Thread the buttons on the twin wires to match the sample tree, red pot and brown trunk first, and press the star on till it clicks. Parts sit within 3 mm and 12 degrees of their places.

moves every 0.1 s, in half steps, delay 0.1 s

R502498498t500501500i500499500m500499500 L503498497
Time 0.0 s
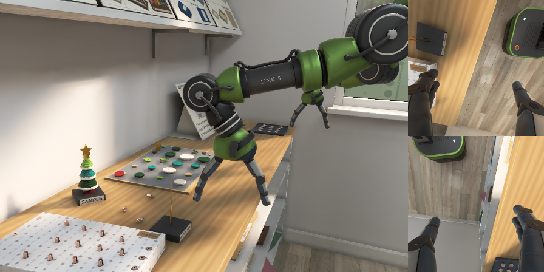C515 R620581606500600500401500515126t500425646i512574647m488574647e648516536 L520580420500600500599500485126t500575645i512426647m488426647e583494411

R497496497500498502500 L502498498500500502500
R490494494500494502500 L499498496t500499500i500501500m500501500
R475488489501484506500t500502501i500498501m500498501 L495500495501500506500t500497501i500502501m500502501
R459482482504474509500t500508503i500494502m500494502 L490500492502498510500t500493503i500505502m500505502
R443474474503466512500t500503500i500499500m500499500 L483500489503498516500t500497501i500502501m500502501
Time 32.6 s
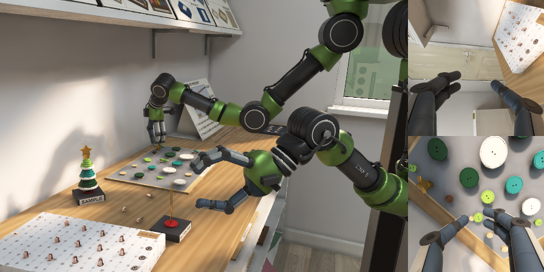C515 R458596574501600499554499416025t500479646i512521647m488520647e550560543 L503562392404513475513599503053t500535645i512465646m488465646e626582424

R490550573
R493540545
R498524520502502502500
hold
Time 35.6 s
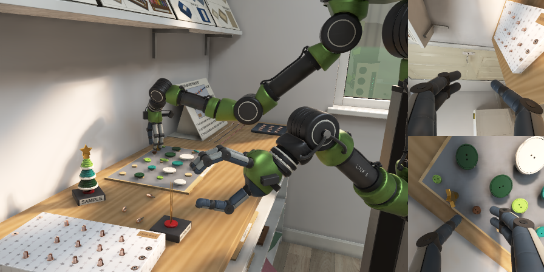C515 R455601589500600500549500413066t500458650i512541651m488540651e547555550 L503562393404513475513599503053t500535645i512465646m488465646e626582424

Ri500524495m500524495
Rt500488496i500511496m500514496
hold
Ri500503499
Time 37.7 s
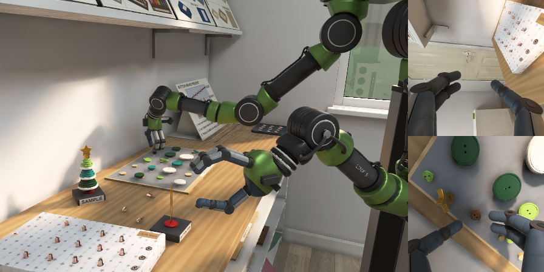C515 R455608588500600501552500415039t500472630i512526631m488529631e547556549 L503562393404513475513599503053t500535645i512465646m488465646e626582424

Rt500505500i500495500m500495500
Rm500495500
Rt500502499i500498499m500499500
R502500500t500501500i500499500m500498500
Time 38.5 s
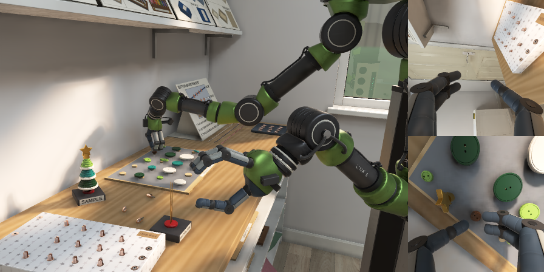C515 R455609589500600501552500415021t500481629i512518631m488519630e547556549 L503562392404513475513599503053t500535645i512465646m488465646e626582424

R500524502
R502518500
R502510500
hold
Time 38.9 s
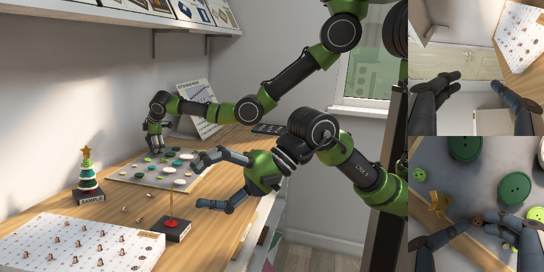C515 R455613589500600500553500415021t500481629i512519631m488518630e547556550 L503562393404513475513599503053t500535645i512465646m488465646e626582424

hold
hold
Rt500505500i500495500m500495500
hold
Ri500495500
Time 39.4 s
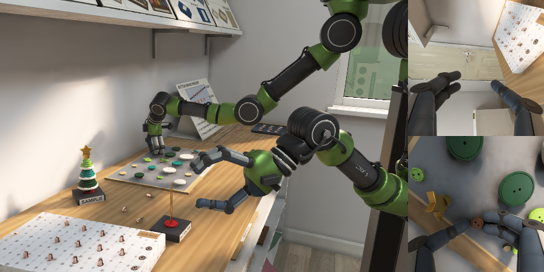C515 R455614589500600500553500415019t500482629i512518631m488518630e547556550 L503562393404513475513599503053t500535645i512465646m488465646e626582424

Rt500499500i500500499m500495500
Rt500499500i500500499m500495500
Rm500495500
Rt500503499i500498500m500501500
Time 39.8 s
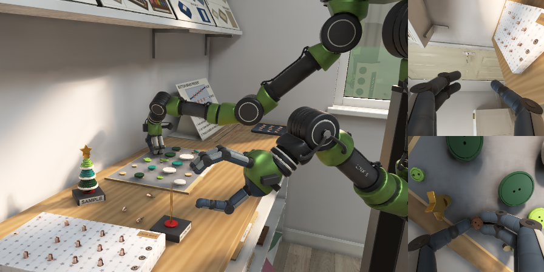C515 R455614589500600500553500415014t500483629i512516631m488512631e547556550 L503562392404513475513599503053t500535645i512465646m488465646e626582424

Rt500505498i500496499m500500499
hold
Rm500498498
Ri500496498
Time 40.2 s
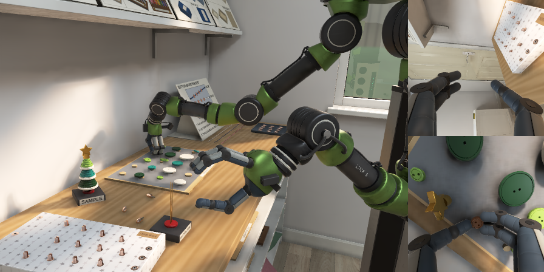C515 R455614589500600500553500415011t500485629i512515631m488512630e547556550 L503562393404513475513599503053t500535645i512465646m488465646e626582424

R502490498m500498499e498490500 L502490500e498492498
R502474498t500504498e498476500 L502476500e498476498
R502454500e498458500 L502456500e496460498
R502438500i500495498e498448500 L502440498e492450499
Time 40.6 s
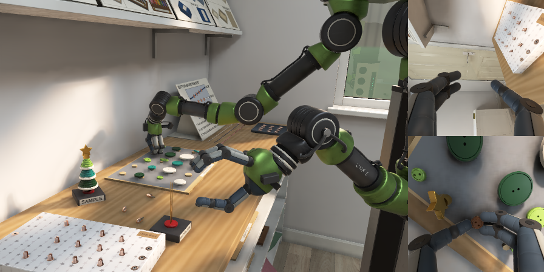C515 R455613589500600500553500415011t500485629i512515631m488511630e547555549 L503561393404513475513599503053t500535645i512465646m488465646e626581424

R502432500e498444500 L502434498e490446497
R502436500e498444500 L502436498e492446499
R502440500e498444500 L502440500e494446498
R502444500e498444500 L502444500e498446500
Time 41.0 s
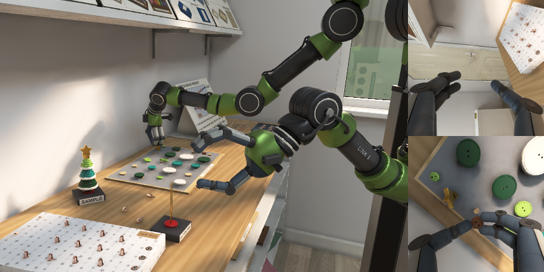C515 R455603589500600500553500415011t500485629i512515631m488511630e547547550 L503551392404513475513599503053t500535645i512465646m488465646e625573424

R502456498e498444500 L502456500e506444502
R502472498t500504498e498458500 Le508458501
hold
hold
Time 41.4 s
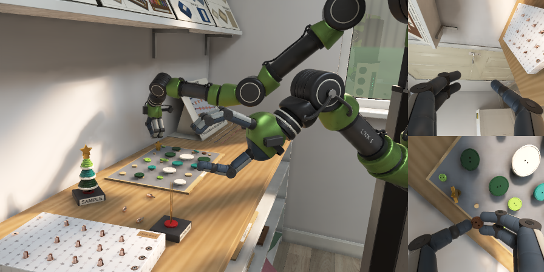C515 R455596589500600500553500415011t500485629i512515631m488511630e547538550 L503543393404513475513599503053t500535645i512465646m488465646e625564424

hold
R502496498i500494497m500498499
R505496488
R508494471
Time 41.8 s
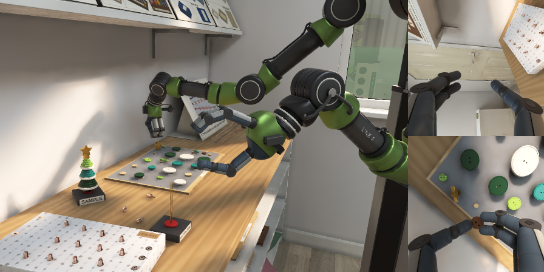C515 R455596589500600500553500415011t500485629i512515631m488511630e547537549 L503543393404513475513599503053t500535645i512465646m488465646e626563424

R512492443
R516488417 L504498498
R522486390
R524484374500498500500
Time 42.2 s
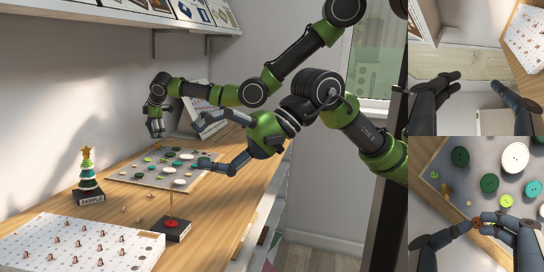C515 R456595582500600500553500415011t500485629i512515630m488511630e550540546 L503543393404513475513599503053t500535645i512465646m488465646e626563424

R525484362
R525484360500498500500
R525484358
R527484357
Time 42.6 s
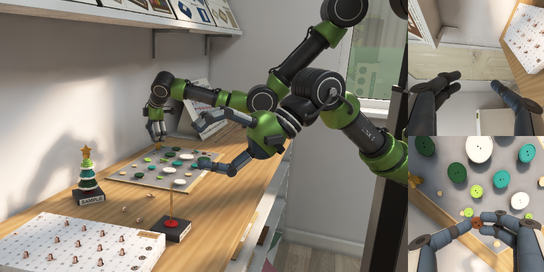C515 R460592561500600500553500415011t500485629i512515630m488511630e555546537 L503543392404513475513599503053t500535645i512465646m488465646e626563425

R527484357
R527482357500498500500
R527484359
R525482360
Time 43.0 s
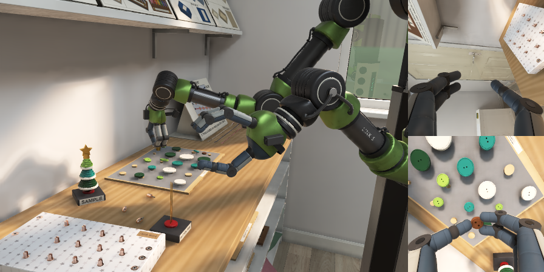C515 R464590538499600500554501416011t500485629i512515630m488511630e559549528 L503543392404513475513599503053t500535645i512465646m488465646e626563425

R525484360500498498500
R527484357
R527484357
R527482359498498500500
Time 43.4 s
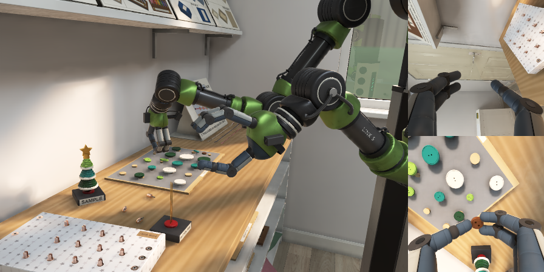C515 R468588515500600501555501416011t500485629i512515630m488511630e560549519 L503543392404513475513599503053t500535645i512465646m488465646e626563424

R525482360
R527484359
R527484359
R527484359500498500500
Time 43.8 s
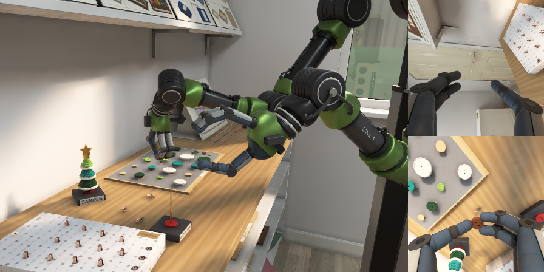C515 R472585492499600501555501417011t500485629i512515630m488511630e560547509 L503543392404513475513599503053t500535645i512465646m488465646e626563425

R525482360
R525482360
R527482359
R527484361498498498500
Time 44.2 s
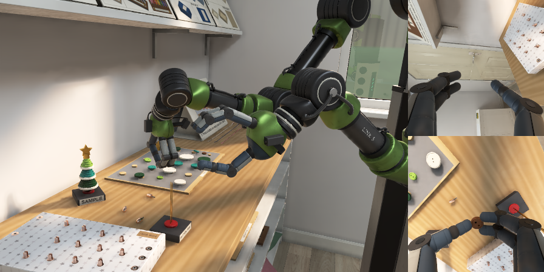C515 R476583469499600501556501417011t500485629i512515630m488511630e559542498 L503543392404513475513599503053t500535645i512465646m488465646e626563425

R526486370
R523490384
R519498410
R513502439
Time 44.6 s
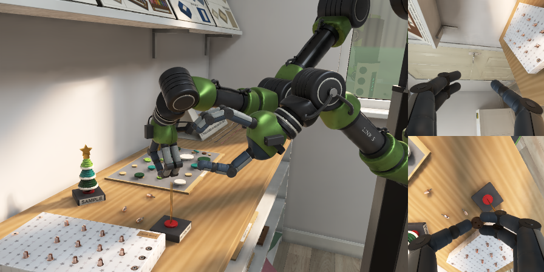C515 R479581447500600501557501418011t500485629i512515630m488511630e556533486 L503543392404513475513599503053t500535645i512465646m488465646e626563425

R509504467
hold
hold
hold
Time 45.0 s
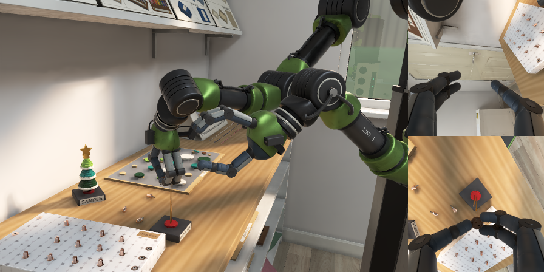C515 R481581439500600500557500418011t500485629i512515630m488511630e556529482 L503543392404513475513599503053t500535645i512465646m488465646e626563424

hold
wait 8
R500498504
hold
hold
